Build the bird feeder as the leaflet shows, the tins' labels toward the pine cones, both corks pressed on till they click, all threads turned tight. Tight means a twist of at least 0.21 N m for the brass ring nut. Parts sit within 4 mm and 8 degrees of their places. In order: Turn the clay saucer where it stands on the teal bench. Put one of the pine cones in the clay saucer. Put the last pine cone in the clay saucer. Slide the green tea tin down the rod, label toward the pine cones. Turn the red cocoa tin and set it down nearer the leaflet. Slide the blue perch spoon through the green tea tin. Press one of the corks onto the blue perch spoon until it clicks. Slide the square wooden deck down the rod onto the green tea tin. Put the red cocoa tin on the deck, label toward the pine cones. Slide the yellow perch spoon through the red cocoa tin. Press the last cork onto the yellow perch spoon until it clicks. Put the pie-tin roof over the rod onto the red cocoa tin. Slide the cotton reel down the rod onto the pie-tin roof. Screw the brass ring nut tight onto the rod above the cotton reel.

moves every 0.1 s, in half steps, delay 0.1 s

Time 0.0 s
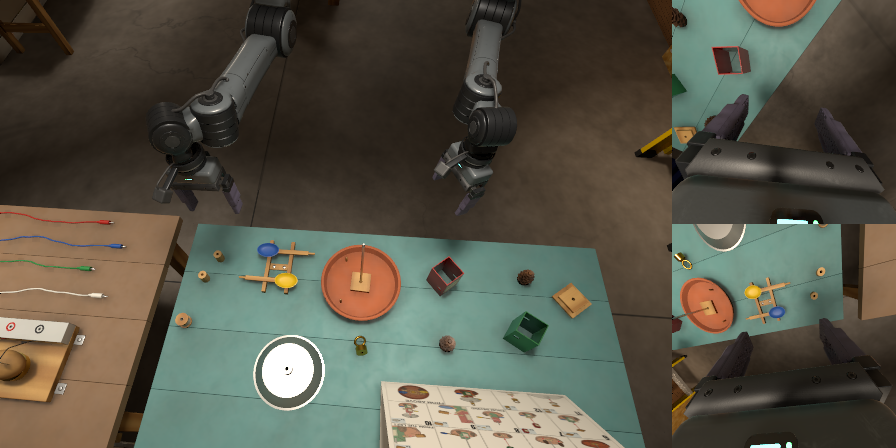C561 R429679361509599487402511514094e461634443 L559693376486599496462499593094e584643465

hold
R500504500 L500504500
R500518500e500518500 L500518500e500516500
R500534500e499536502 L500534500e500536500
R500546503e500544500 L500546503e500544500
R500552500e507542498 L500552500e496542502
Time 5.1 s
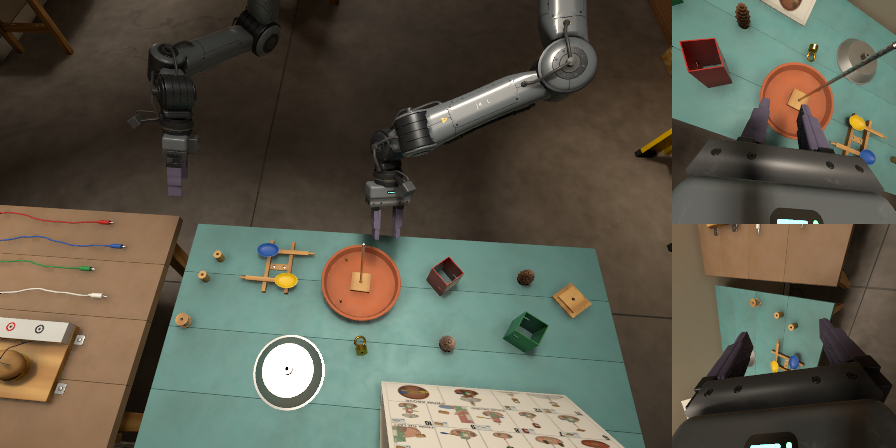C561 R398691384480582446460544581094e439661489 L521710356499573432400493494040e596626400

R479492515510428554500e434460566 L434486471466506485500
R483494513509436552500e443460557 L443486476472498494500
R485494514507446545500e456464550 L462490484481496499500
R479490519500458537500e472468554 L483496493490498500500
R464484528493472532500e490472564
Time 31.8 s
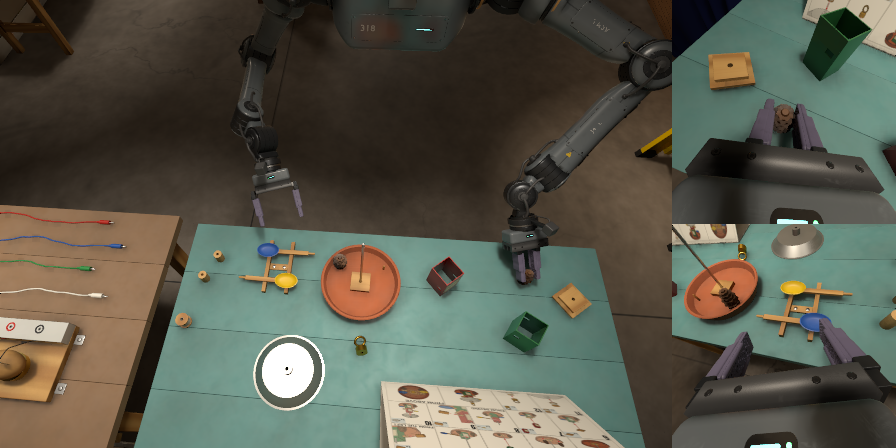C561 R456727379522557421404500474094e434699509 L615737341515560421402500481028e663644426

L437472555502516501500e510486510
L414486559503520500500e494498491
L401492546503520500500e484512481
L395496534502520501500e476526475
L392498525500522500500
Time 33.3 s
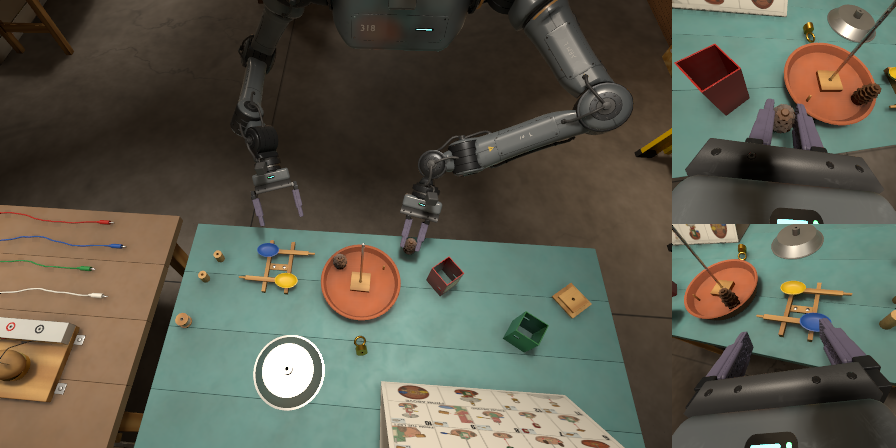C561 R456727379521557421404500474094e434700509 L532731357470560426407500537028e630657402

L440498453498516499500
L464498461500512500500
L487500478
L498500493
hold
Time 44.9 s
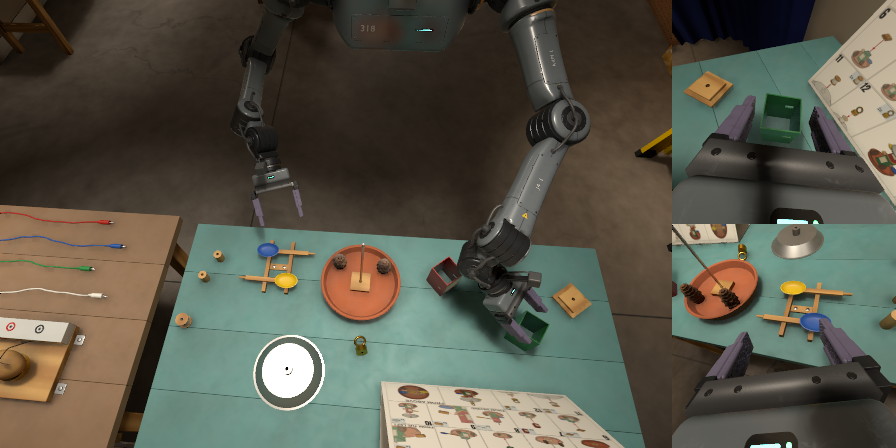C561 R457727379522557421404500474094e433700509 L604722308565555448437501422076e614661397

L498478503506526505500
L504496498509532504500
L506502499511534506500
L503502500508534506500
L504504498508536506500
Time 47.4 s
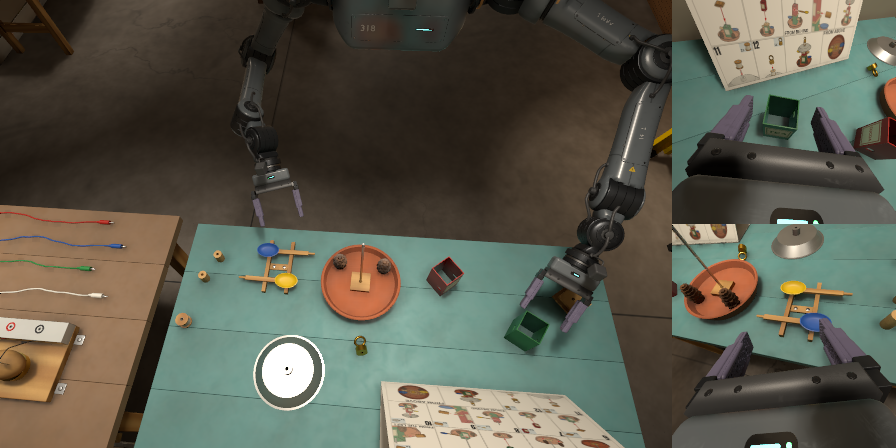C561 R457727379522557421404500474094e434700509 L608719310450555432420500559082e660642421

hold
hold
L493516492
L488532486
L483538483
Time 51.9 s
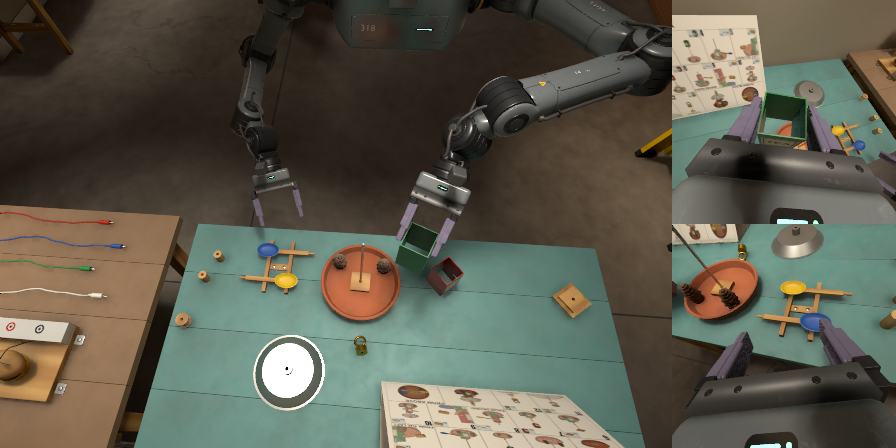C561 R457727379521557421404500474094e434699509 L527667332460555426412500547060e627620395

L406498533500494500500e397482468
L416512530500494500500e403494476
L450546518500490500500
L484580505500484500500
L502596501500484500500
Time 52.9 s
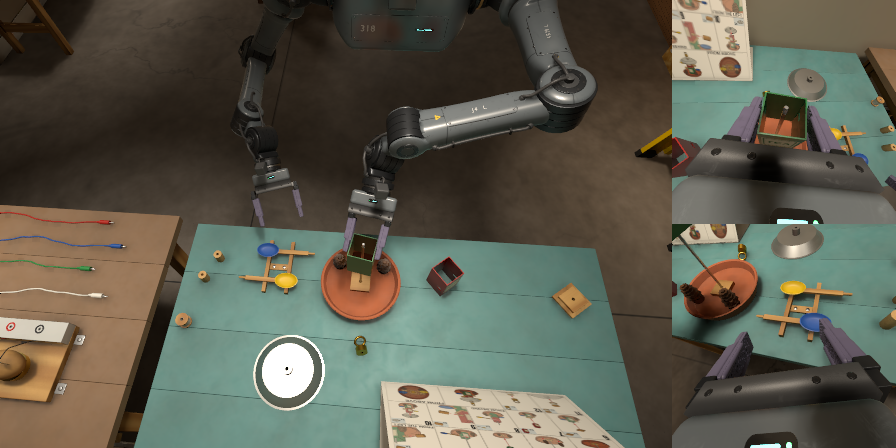C561 R457727379521557421404500474094e434700509 L507699339479555419403500525060e596638389

L503592500500484500500
L503588500500486500500
L502572501500488500500
L502552501500492500500
L500526500500496500500
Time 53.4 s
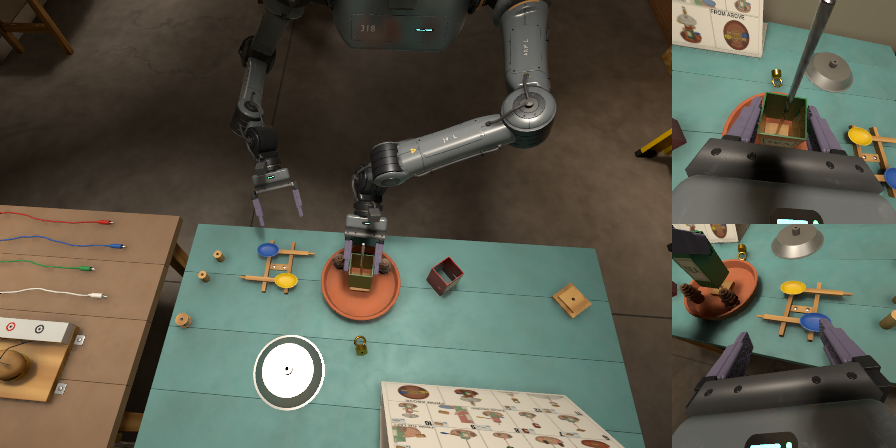C561 R457727379521557421404500474094e434700509 L508722339490555417401500512060e587649391

L500508500
hold
hold
L501500498
L501502498498502499500
L501508498
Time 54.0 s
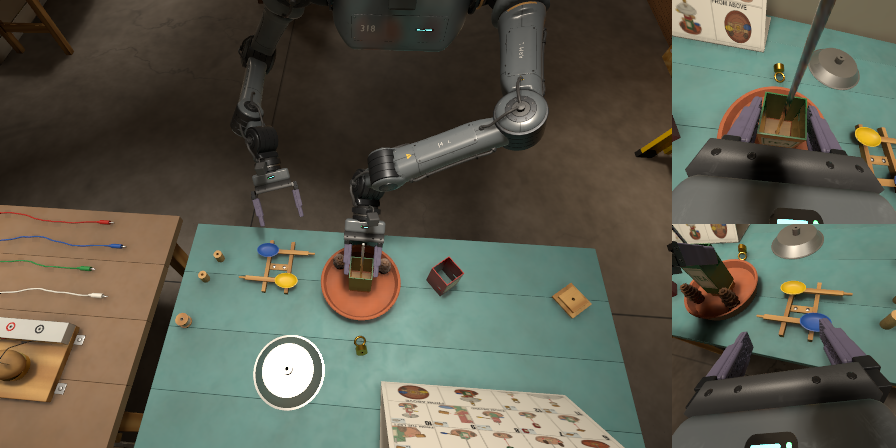C561 R457727379522557421404500474094e433700509 L508724338491555417401500511060e587649391

L500514500
L500516500
L500514500
L500508500
hold
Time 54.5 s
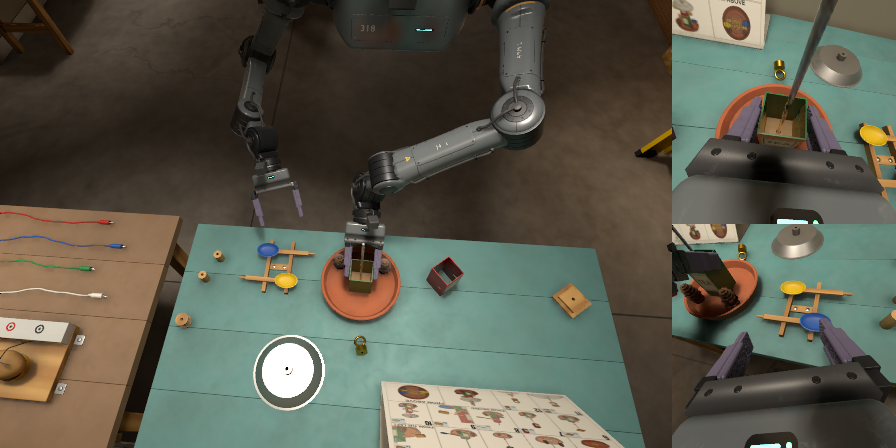C561 R457727379522557421404500474094e433700509 L508727338490554417401501512060e586650392

hold
L500502500500500500516
hold
hold
hold
hold
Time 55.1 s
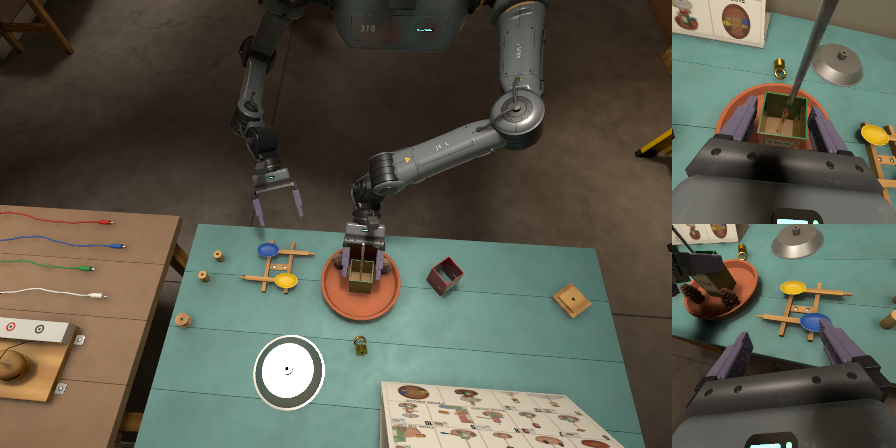C561 R457727379522557421404500474094e433700509 L508728338490554417401501512076e586650392

hold
L502492511
L503482530e510502500
L505472544
L509464552
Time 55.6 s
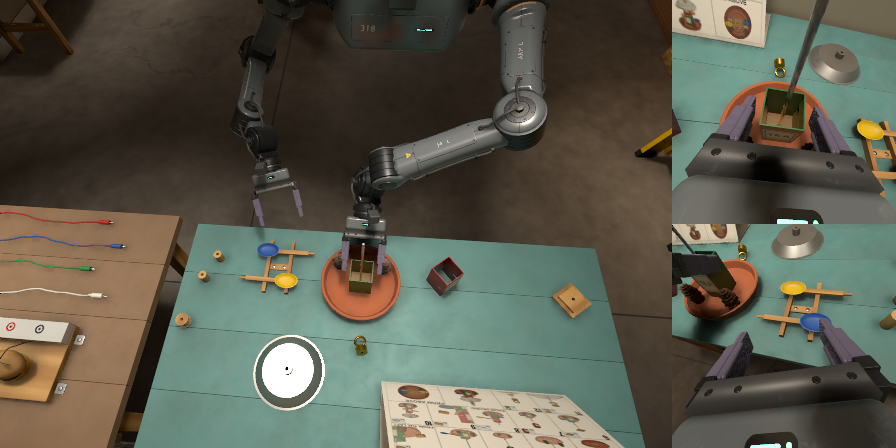C561 R457727379522557421404500474094e433700509 L509724344490554417401501512076e588651392

L525464541503508500503
L550466520505520496500
L572468501505530496506
L579472494507534498500
L580478492507534498500
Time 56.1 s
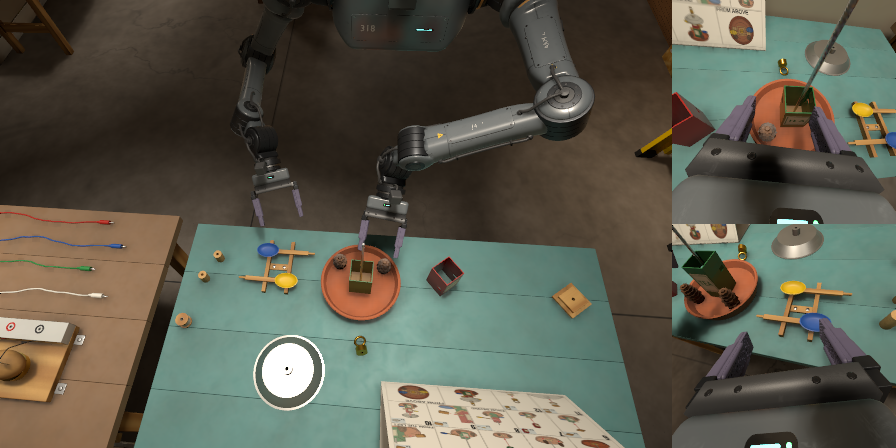C561 R457727378522557421404500474094e434700509 L525714349473558423406502534082e608633390

L580484492507534498500e618428532
L582490491506536499500e642486550
Re499500502 L582498491503536500500e641520564
L582506491502536501500e630536573
L580514489500536503500e609546578
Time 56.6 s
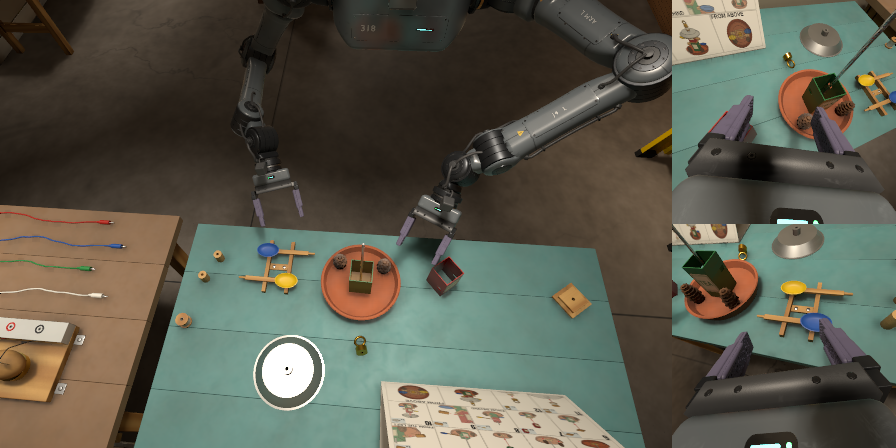C561 R457727379522557421404500474094e433699509 L545713347453561437420501560082e642628403

L580520489499536502500e585544573
L578524493499534502500e560524557
L565522496499528502500e539510541
L547516497499522502500e521502523
L528508496499514502500e508496509
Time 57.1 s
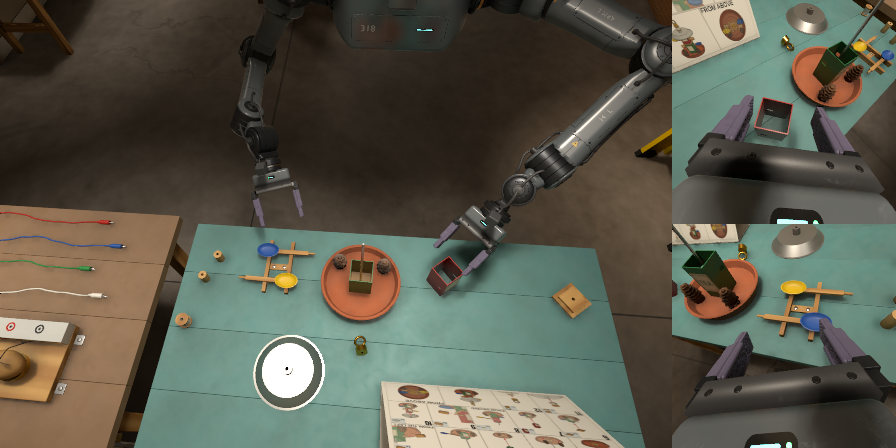C561 R457727379522557421404500474094e434699509 L563718345436560452440501580082e657633417

L511506498e505504506
L503500500e502500501
Le500500500
hold
hold
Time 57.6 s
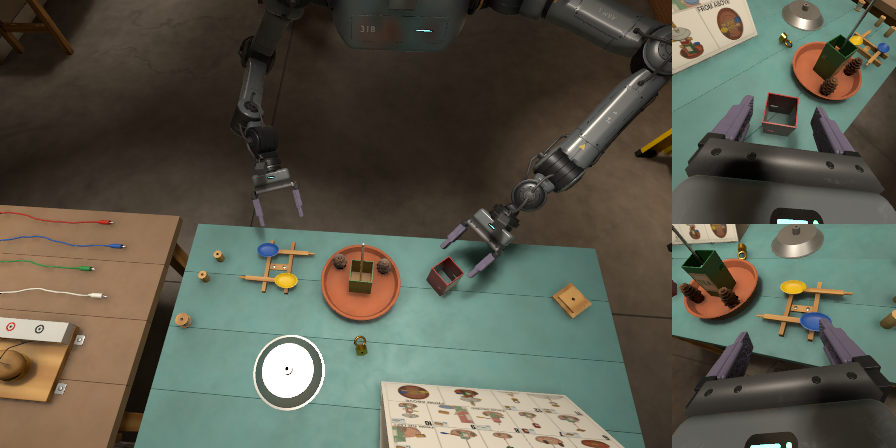C561 R457727379522557421404500474094e433700509 L565718344434559453442501582082e658634418

hold
hold
L491516496
L484532491502502501500
L481538489
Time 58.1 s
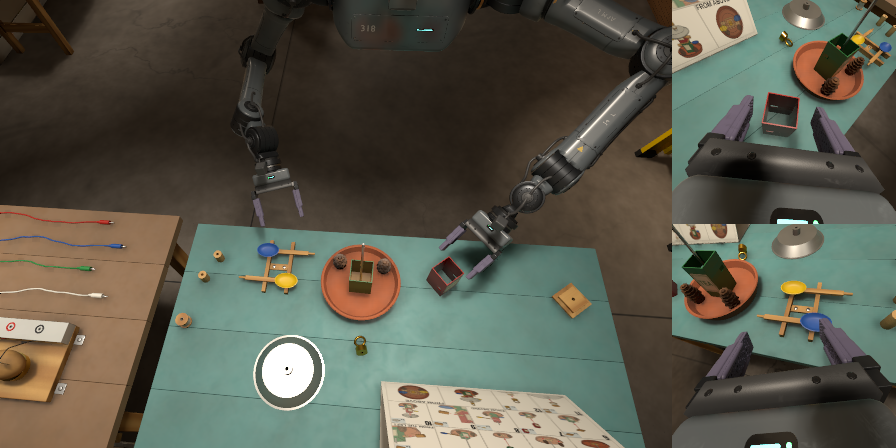C561 R457727379522557421404500474094e433700509 L563722344434560454443500582082e656636415

L481538486500502500500
L485536487
L487528491
L494516495
L498506499
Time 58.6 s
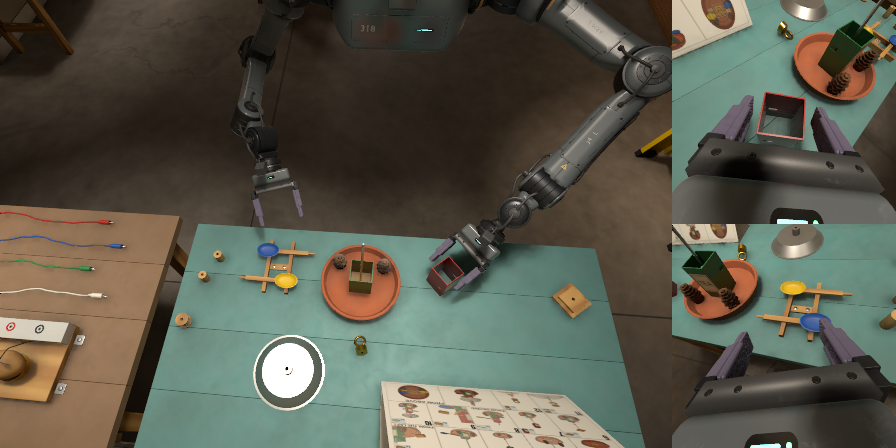C561 R457727379521557421404500474094e433700509 L559730341434560455444500583082e650641411

hold
L500500500500500500473
hold
L500500500
hold
hold
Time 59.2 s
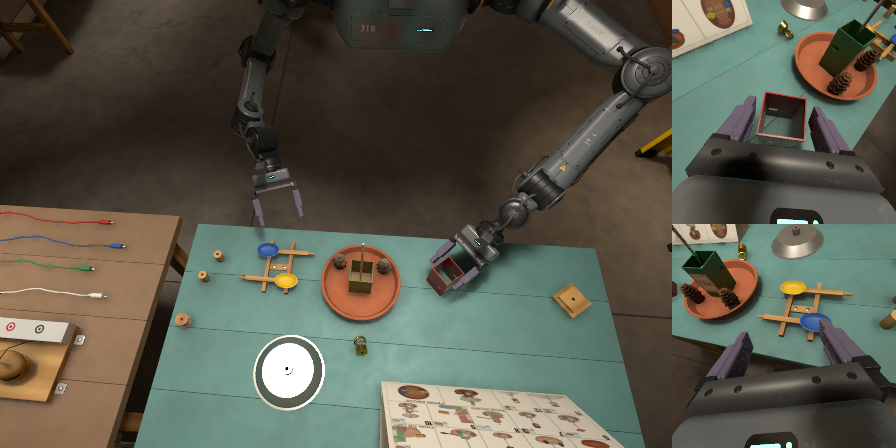C561 R457727379522557421404500474094e433700509 L559730341434560455444500583060e650641411

hold
hold
L500500500500500500495
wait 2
L501476498
L502454494501494498500e511472506
L504460478504482498500e501472496
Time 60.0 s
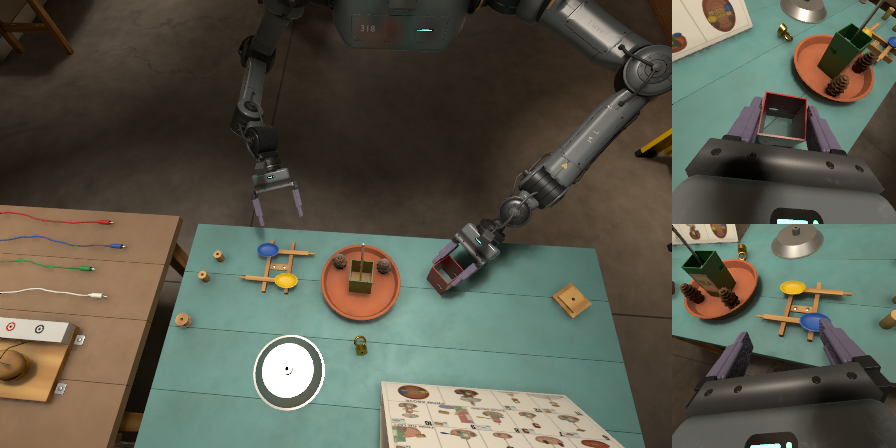C561 R457727379522557421404500474094e433699509 L559725340435560454442500582059e652638411

L506482465505472496500e489486487
L505496459505466496500
L506498458505464496500
L508502459504464495500
L508500459504462495500
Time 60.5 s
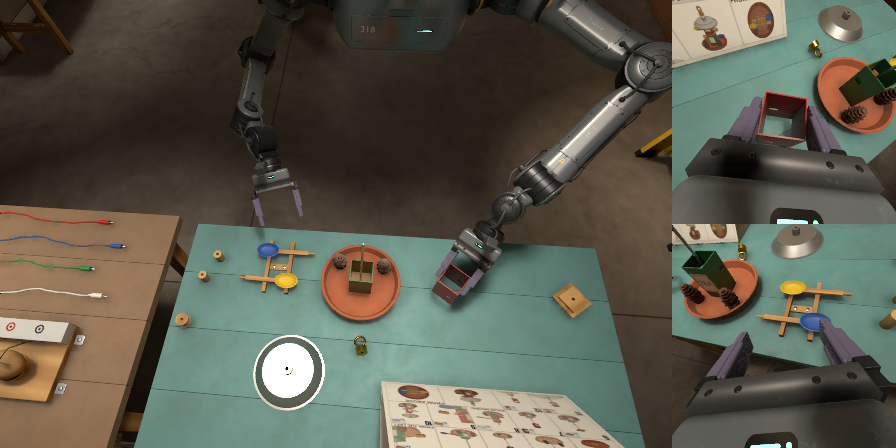C561 R457727379522557421404500474094e433700509 L561723330453564439420499560059e647637407

L508500459502462497500
L508500459502464497500
L507500460501464498500
L510500460500462497500
L510500460497462498500
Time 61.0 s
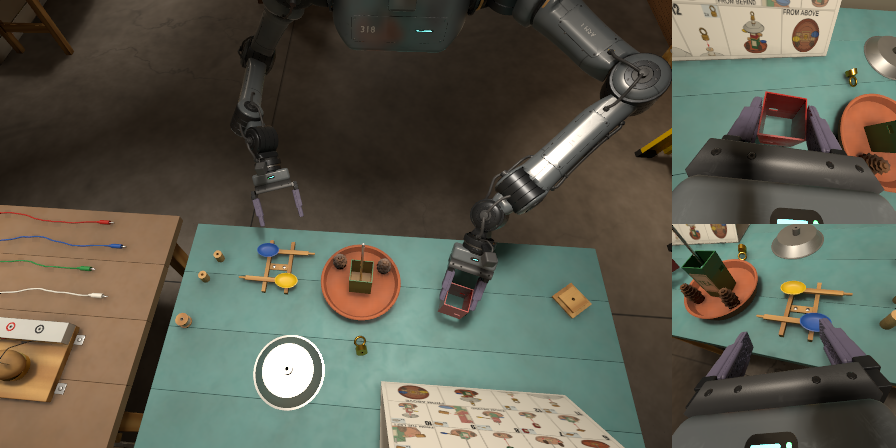C561 R457727379521557421404500474094e433700509 L564724318479566428404500529059e638639401

L507500460496464499500
L507500463496464499500
L508498462494464501500
L508500462493464500500
L508500462493464500500
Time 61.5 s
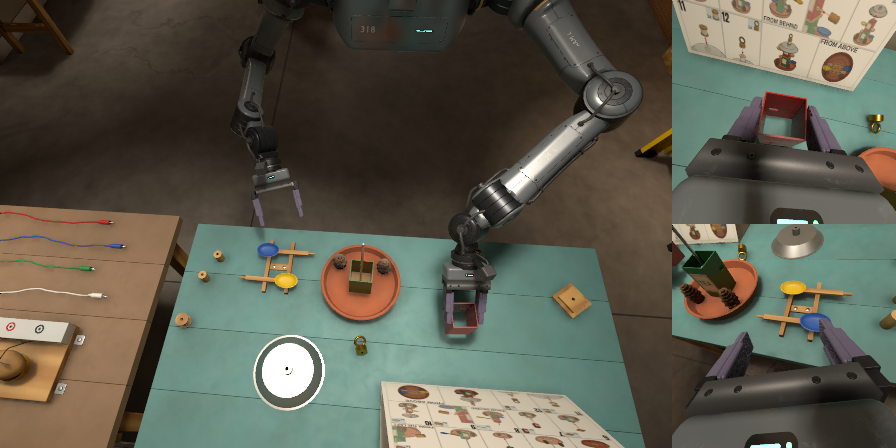C561 R457727379521557421404500474094e433700509 L566723307505563422400501494059e625645396

L507506468493468500500
L506516475496474499500
L504526488497486500500
L501530496
L503520500498500499500
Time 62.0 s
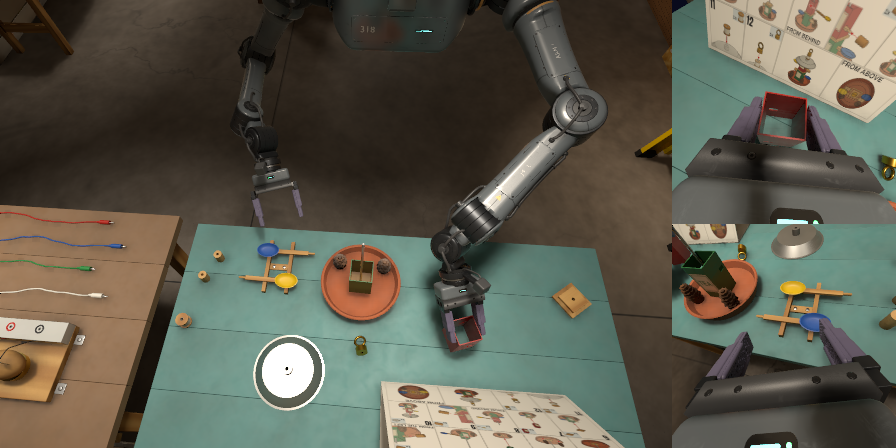C561 R457727379522557421404500474094e433700509 L567729302520560422403500475059e615652394

L500508500
hold
hold
L500504500
L500506500
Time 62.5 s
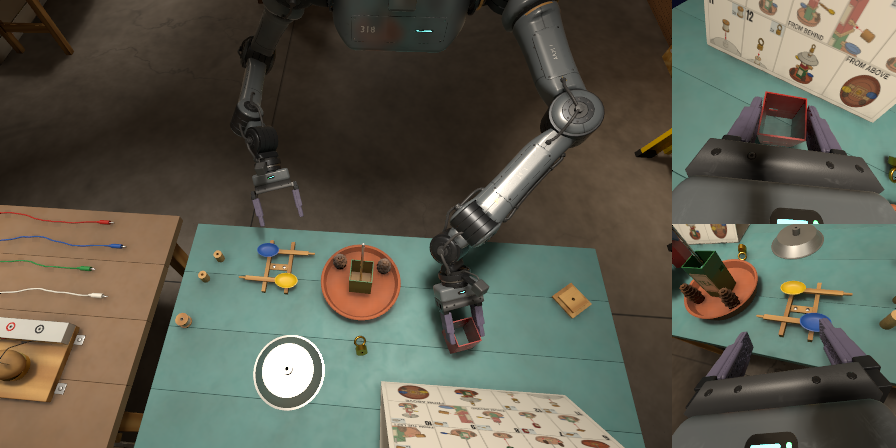C561 R457727379522557421404500474094e433700509 L567730302520559422403500476059e614653394

hold
L500502500
hold
hold
L499502502500500500517
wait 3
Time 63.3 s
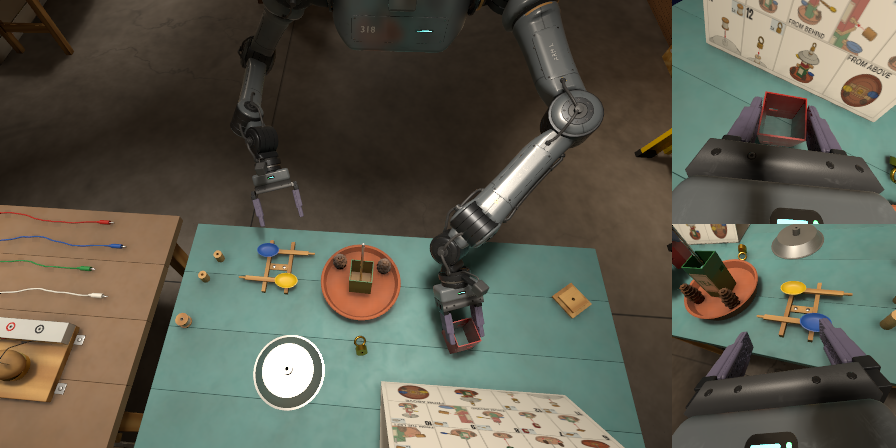C561 R457727378522557421404500474094e433700509 L567730302519559422403500476063e614653394

hold
L501498498
L500488503
L498470513
L497454525e523478502
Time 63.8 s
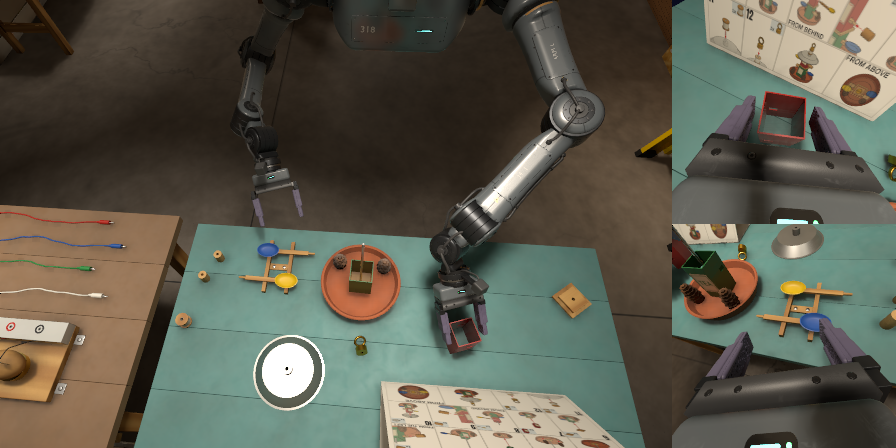C561 R457727379522557421404500474094e433700509 L567728303519559422403500476076e616652394

L499446534500502500500
L507450548500510500500
L521460565501518498500
L533468577503522500500
L537474582502526501500
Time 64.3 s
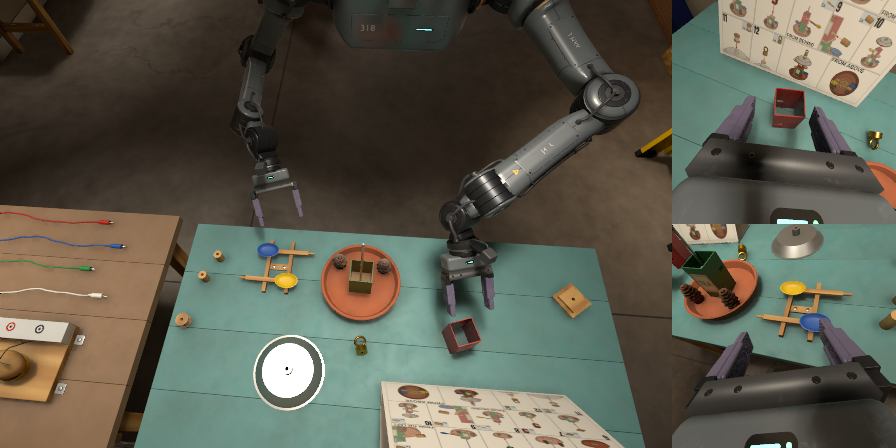C561 R457727379522557421404500474094e433699509 L572714320508560420401500490076e633644400

L537476584500528500500
L536476586500528500500
L537476584500528500500
L537476584500528500500
L539476586499528502500
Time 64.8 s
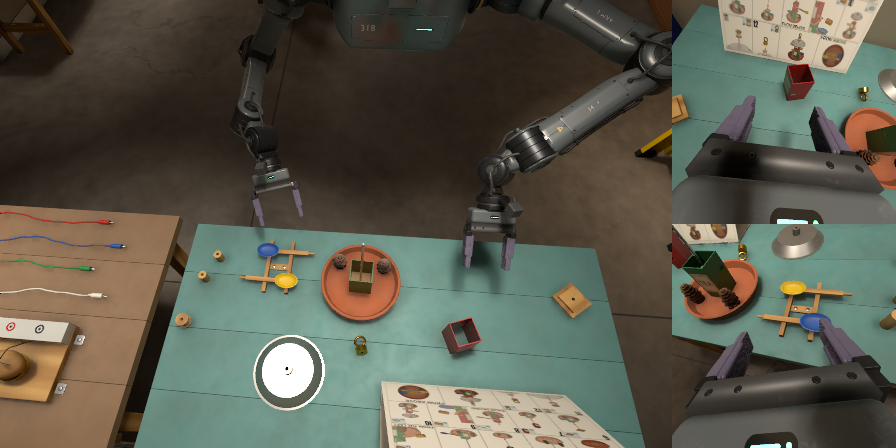C561 R457727379522557421404500474094e433699509 L582708344487560421401500516076e659634419

L537476584499528502500
L535476583497528500500
L533476579496526502500
L527478567496522502500
L522484551497516500500
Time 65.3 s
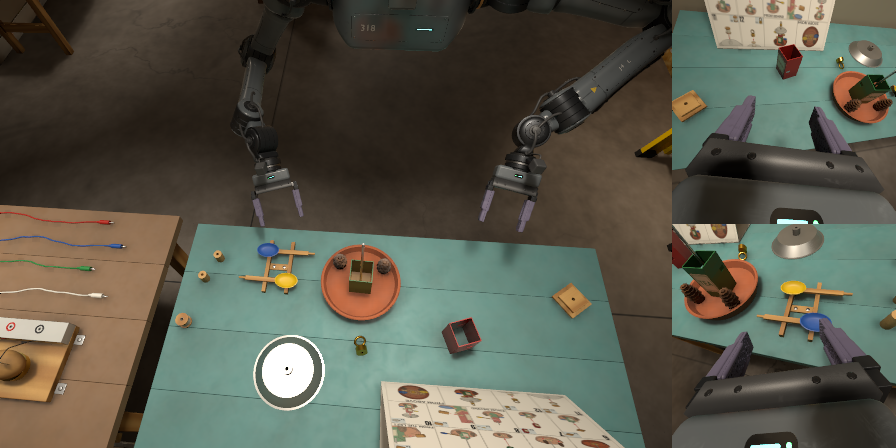C561 R457727379522557421404500474094e433699509 L590702364470557424407500537076e676632450

L515492531498510499500
L506498512
L499500502500502500500
L498500499
hold
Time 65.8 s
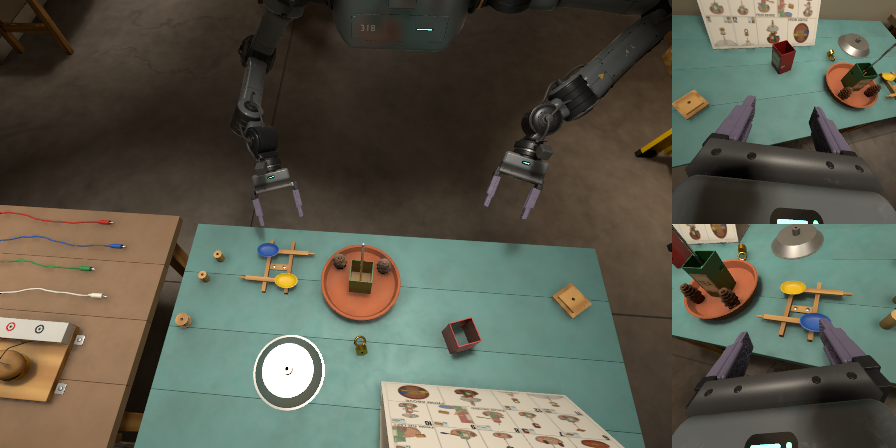C561 R457727379522557421404500474094e433699509 L592700368466557425409501541076e678632457

Re481492499
Re448472496
Re424454491
Re421444486
Re424442481
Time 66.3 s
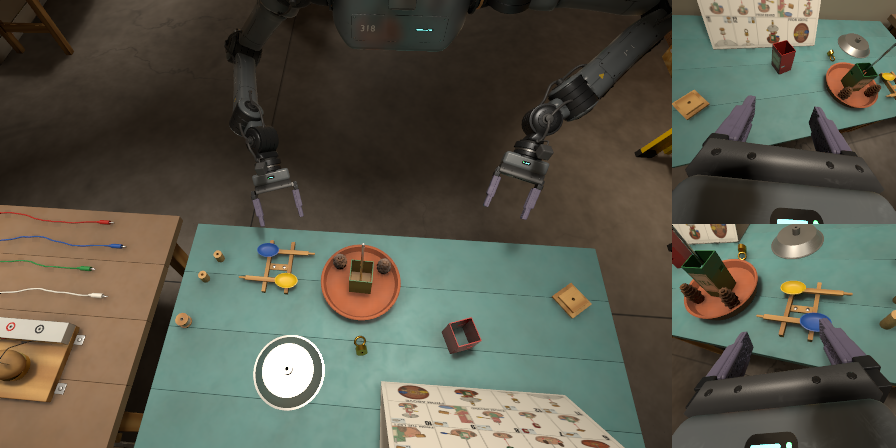C561 R456727379521557421404500474094e419691507 L592700368466557425409500541076e678632457

Re429442475
Re435442470
Re441440466
Re447442464
Re454444461
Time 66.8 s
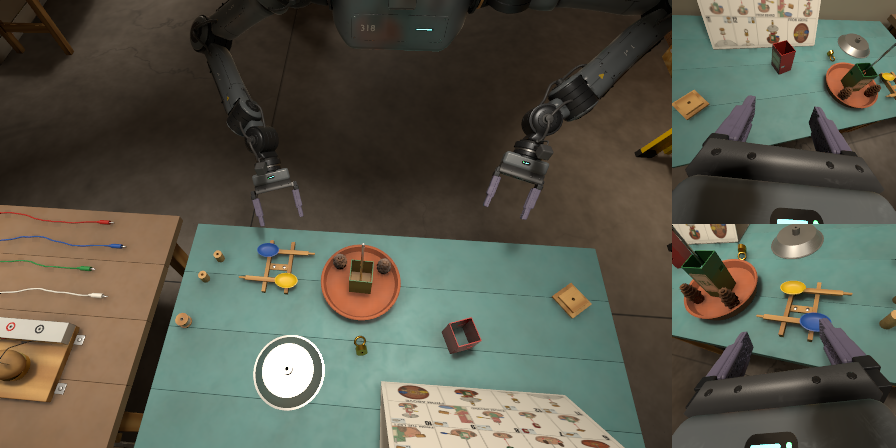C561 R457727378521557421404500474094e402675499 L592700368466557425409500541076e678632457

Re460446460
Re467450461
Re473456463
Re478460466
Re483464470
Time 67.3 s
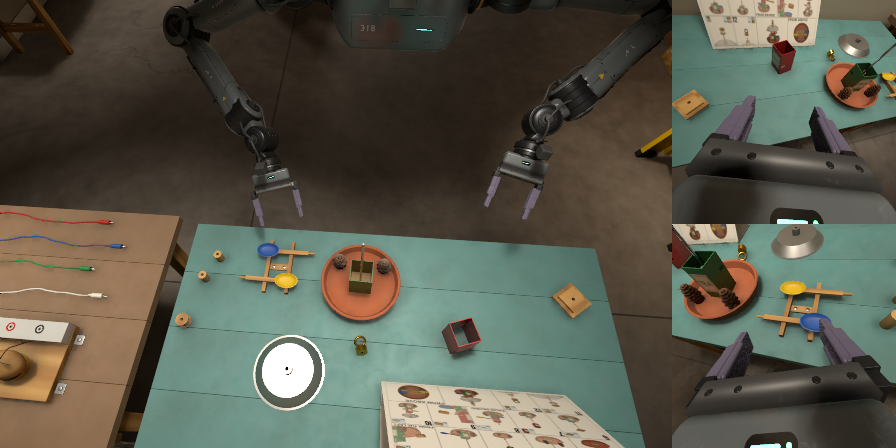C561 R457727378522557421404500474094e394662489 L592700368466557425409500541076e678632457

Re486468472
Re489474474
Re491476476
Re492476477
R500500500e493478480
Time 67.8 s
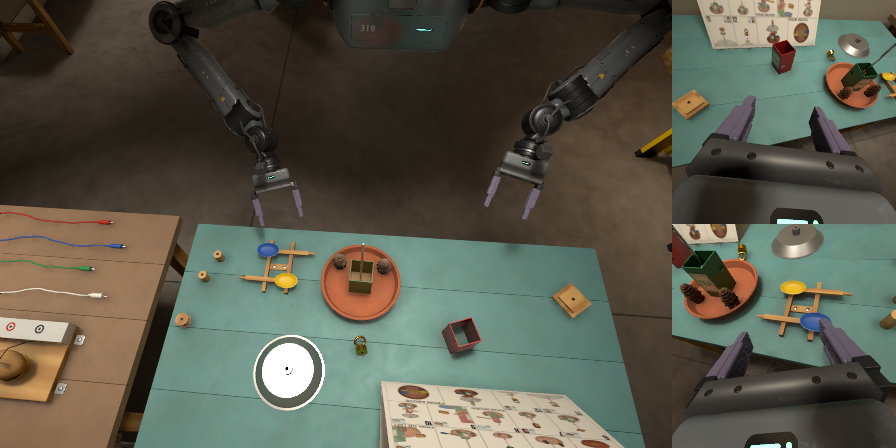C561 R457727378522557421404500474094e391654481 L592700368466557425409500541076e678632457

Re496484482
Re496484482
Re496482482
Re496484485
Re498488486
